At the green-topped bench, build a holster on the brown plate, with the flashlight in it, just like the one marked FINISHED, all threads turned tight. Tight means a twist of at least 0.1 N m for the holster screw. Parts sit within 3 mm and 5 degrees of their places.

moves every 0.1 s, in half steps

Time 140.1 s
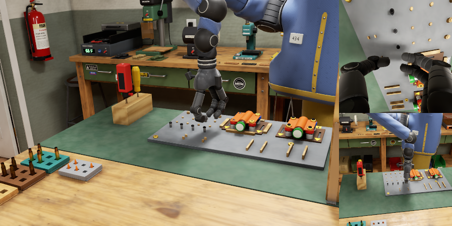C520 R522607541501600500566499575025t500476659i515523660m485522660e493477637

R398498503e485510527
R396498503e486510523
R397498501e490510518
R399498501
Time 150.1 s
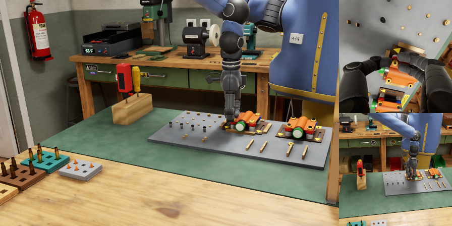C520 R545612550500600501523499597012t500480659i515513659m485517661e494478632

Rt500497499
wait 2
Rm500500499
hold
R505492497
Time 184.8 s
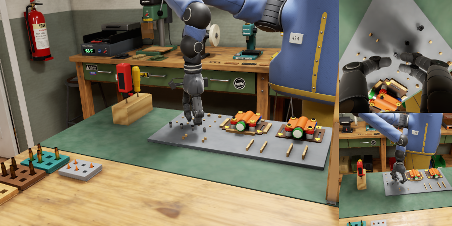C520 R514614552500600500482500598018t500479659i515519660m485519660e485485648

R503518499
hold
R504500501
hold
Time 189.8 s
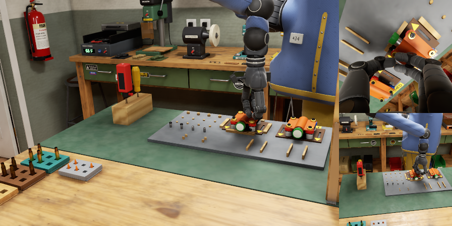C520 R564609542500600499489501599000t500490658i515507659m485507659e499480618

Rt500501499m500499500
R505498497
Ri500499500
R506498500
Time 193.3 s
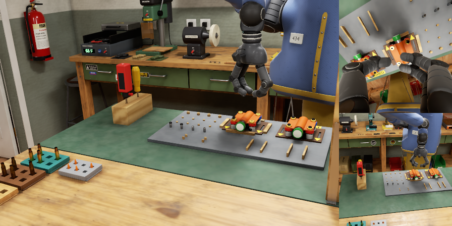C520 R561589547500600500436500577019t500479658i515520660m485520660e502466629

R475470538502434501500e493476554
R471480543502436501500e488484557
R474488542502450501500e487490553
R481494534502466501500e489496541
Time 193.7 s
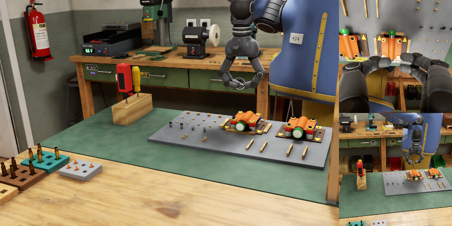C520 R554586556500600500410500544019t500479658i515520660m485520660e501461641

R490496518500482500500e493500523
hold
hold
hold
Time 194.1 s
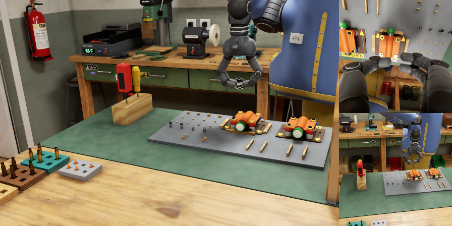C520 R553586557500600500408500539019t500479658i515520660m485520660e500461644

R518498508502518501500
R536498518500538500500
R545498523500552500500
R547498523500558500500e502502494
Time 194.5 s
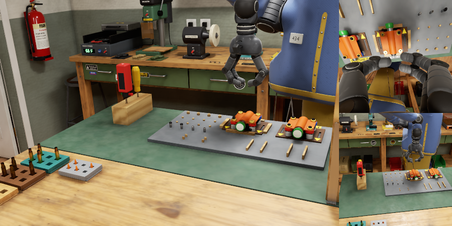C520 R560586561500600500424500565019t500479658i515520660m485520660e500461643

R542498520500548500500
R535498515500534500500
R522498509502518501500
hold
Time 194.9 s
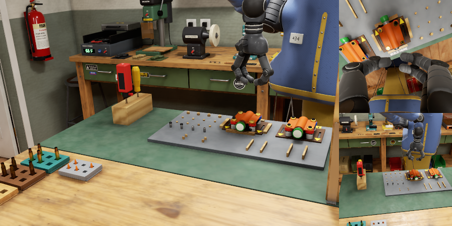C520 R566586564499600501440499580019t500479658i515520660m485520660e501460641

R503498499
hold
R504500499500504500500
R521510494500516500500
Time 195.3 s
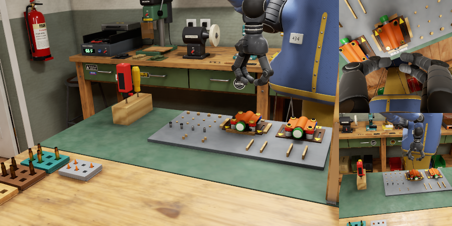C520 R566586564500600501443499582019t500479658i515520660m485520660e501461641

R537524489500532500500
R547534485500550500500e501524450
R550536487498562499500e504526449
R548534488498566499500e503528451
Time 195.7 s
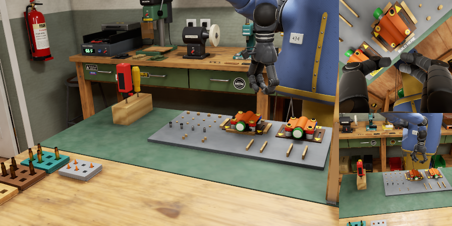C520 R575593561500600501473499596019t500479658i515520660m485520660e503465630

R545534491501568498500e503532453
R543536491500570500500e503534451
R541538490498568499500e503536451
R542542488498568499500e504538449
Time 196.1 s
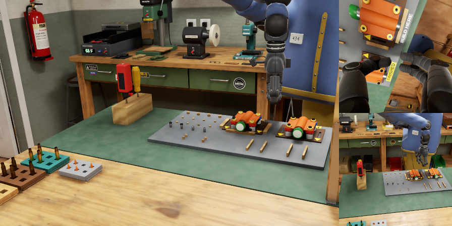C520 R585602559500600500531500595019t500479658i515520660m485520660e505471618

R538546491500564500500e506540447
R529544495500548500500
R518534497500532500500
R509518499500516500500
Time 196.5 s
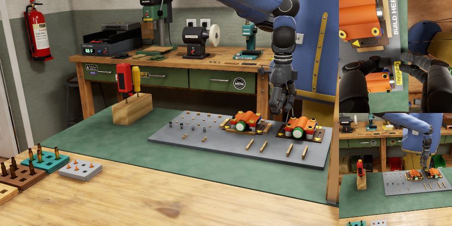C520 R590611557500600501560499580019t500479658i515520660m485520660e506479608

hold
hold
hold
R485486500500492500500m500499500
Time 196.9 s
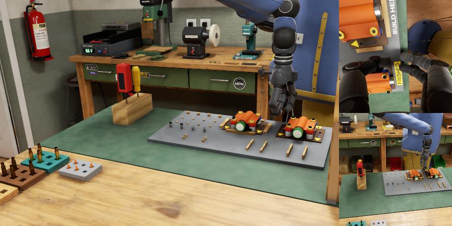C520 R590611557500600500560499580019t500479658i515520660m485520660e506479607

R462476501500482500500
R432480502500468500500
R410490501500456500500e461496576
R399494499499446502500e462496578
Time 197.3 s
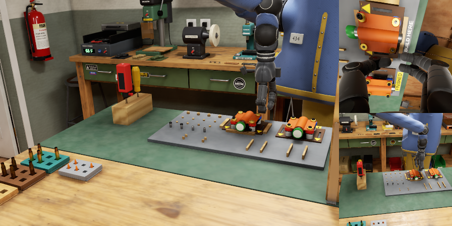C520 R573608557501600500536499593019t500479658i515520660m485519660e500477620

R399496499499438502500e464500574
R404498499499434502500e470500568
R408498500499432502500e476500562
R410498501499432502500e479500558
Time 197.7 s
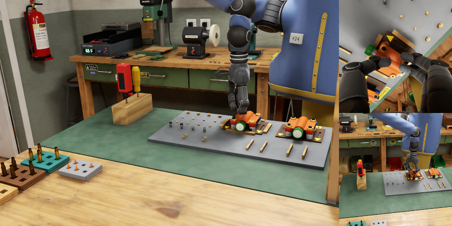C520 R554608557501600500493500600018t500479658i515520660m485519660e493477635

R408496500499432502500e483498553
R408496500499432504500e484498550
R408498500499432504500e488498544
R405498501499432502500e489502543
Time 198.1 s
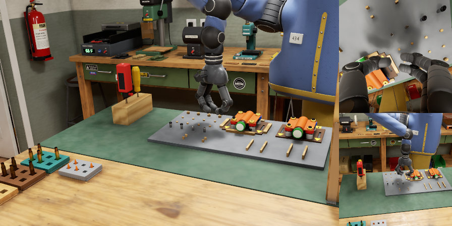C520 R530608557501600500438500579018t500479658i515520660m485519660e490476647

R401498502499434502500e491500541
R401498502499440502500
R409500502499450502500
R428506502499464502500
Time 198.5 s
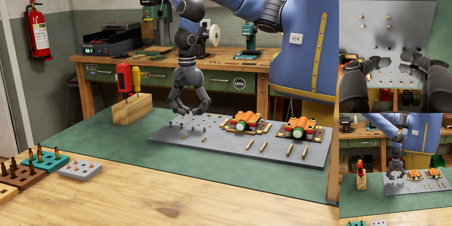C520 R508609558501600500412501547018t500479658i515520660m485519660e488476655

R453512502499478502500
R477512501501488503500
hold
hold
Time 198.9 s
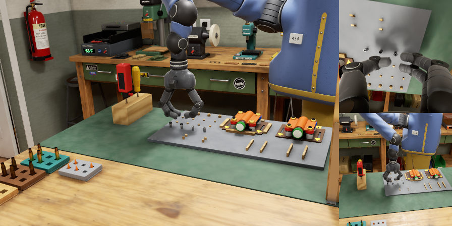C520 R503611558501600500408500540018t500479658i515520660m485519660e487477655

hold
hold
R502510501
R502522501499500502500
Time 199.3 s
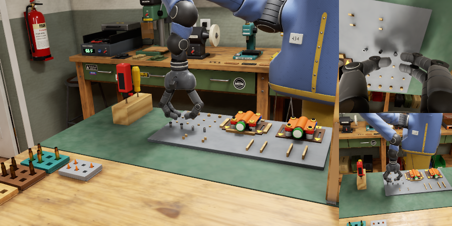C520 R503613558500600500408500540018t500479658i515520660m485519660e487478655

R504524501
R504516499
R504508499
hold
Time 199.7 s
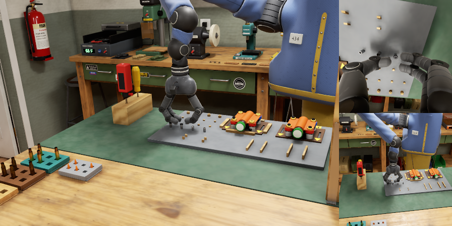C520 R503616558500600500408500540018t500479658i515520660m485519660e486480654

hold
hold
Rt500505500i500495500m500495500
hold
Ri500495500m500495500
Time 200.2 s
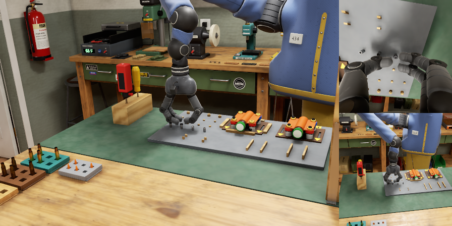C520 R503616558500600500408500540011t500483658i515516660m485515660e486480654

Rt500504500i500495500m500495500
Ri500495500m500495500
Rt500503500i500495500m500495500
Rt500504500i500495500m500495500
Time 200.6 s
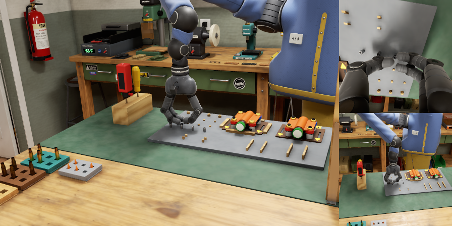C520 R503616558500600500408500540003t500486659i515512660m485510660e486480654

Rt500499500i500499500m500499500
Rt500501499i500498498m500499499
Rt500501498
R503494499t500503499i500497499m500498499
